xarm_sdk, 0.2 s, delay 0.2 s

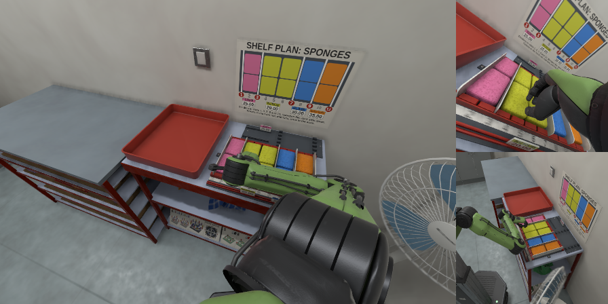R 341 -440 81, 3 -21 -98, 27 -94 21, 12, tips 15 33 124, 24 61 125, 6 61 125, -10 40 66. Base. Head -49 46. Camera 105 -60 641, 46 -52 -72, -75 -66 0
arm.set_servo_cartesian([340.8, -440.2, 81.4, 167.9, 1.4, 15.9])
arm.set_gripper_position(110)
arm.move_thumb(15.2, 33.2, 124.1)
arm.move_index(23.6, 60.6, 125.3)
arm.move_middle(6.0, 60.6, 125.4)
arm.move_ring(-9.9, 40.2, 65.7)
base.move(0.0, 0.0, 0.0)
head.move(-48.7, 45.7)

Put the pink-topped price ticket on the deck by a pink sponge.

arm.set_servo_cartesian([339.9, -440.4, 81.6, 167.9, 1.4, 15.9])
arm.set_gripper_position(113)
arm.move_thumb(15.3, 32.9, 124.1)
arm.move_index(23.6, 60.2, 125.3)
arm.move_middle(6.0, 60.6, 125.3)
arm.move_ring(-9.9, 40.8, 65.0)
base.move(65.9, -2.8, -5.0)
